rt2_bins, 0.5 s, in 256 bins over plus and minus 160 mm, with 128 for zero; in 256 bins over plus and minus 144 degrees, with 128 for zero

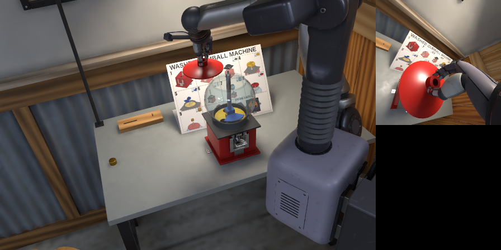R 544 -230 1177, 0 1 -100, 47 -89 0, 24, tips 13 20 104, 20 57 105, 5 57 105, -9 36 47. Base. Camera -157 514 1715, 58 -53 -61, -73 -67 -11

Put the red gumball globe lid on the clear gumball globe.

0 110 69 111 128 128 125 226 128 128 128 128 128 128 128 128 128 128 128 128 128 128 128
